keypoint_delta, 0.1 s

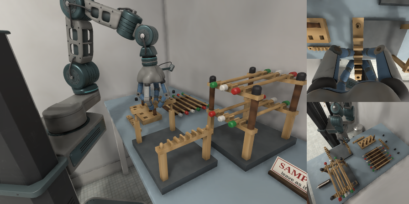R -22 245 596, 0 100 0, -32 0 -95, 32, tips 0 -25 156, 27 0 157, 0 27 157, -25 0 156. Base. Camera 431, -4 37 93, 100 10 0

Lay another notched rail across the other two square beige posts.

R499502500496500486504500514t500521489i466500481m502468481r531500482 B500500500
